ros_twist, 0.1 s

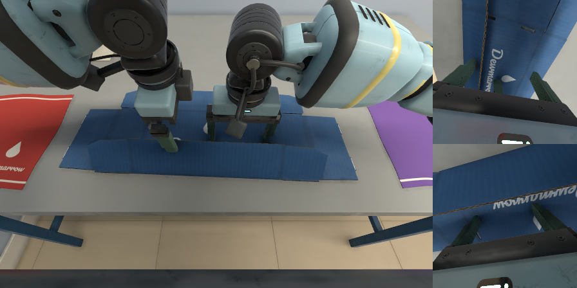R 485 -50 15, 1 0 -100, 4 100 0, 105. L 486 81 71, 17 -1 -99, 99 -3 17, 110. Base. Head 0 56. Camera 229 0 364, 56 0 -83, 0 -100 0

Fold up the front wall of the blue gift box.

right_twist: {linear: {x: 0.000, y: 0.000, z: 0.000}, angular: {x: 0.00, y: 0.00, z: 0.00}}
right_gripper: {position: 0.105}
left_twist: {linear: {x: -0.057, y: 0.005, z: 0.028}, angular: {x: 0.00, y: 0.00, z: 0.00}}
left_gripper: {position: 0.110}
cmd_vel: {linear: {x: 0.000, y: 0.000}, angular: {z: 0.00}}
head: {pan: 0.00, tilt: 0.00}
